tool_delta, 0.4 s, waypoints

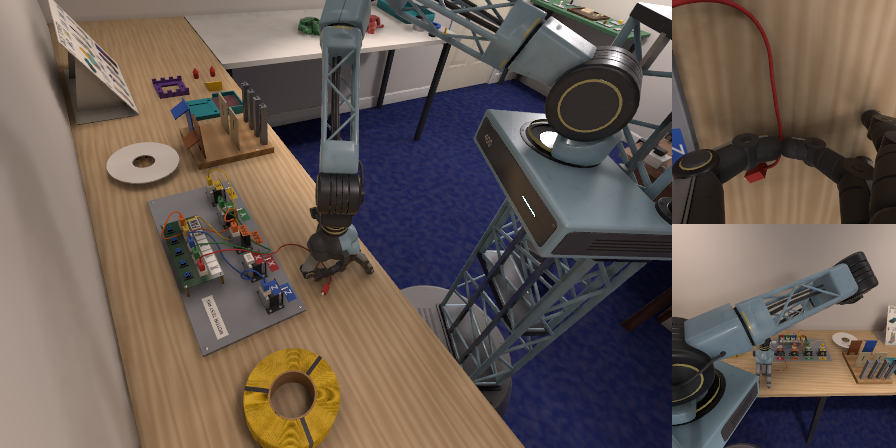R 77 751 548, 5 100 3, 89 -6 45, 0, tips 0 -14 157, 30 95 176, 0 5 160, -30 100 175. Base. Camera 762, 9 72 69, 99 -12 0

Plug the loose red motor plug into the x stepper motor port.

R500504500501500500500t500503499i500500500m500493496r500500500 B500500500
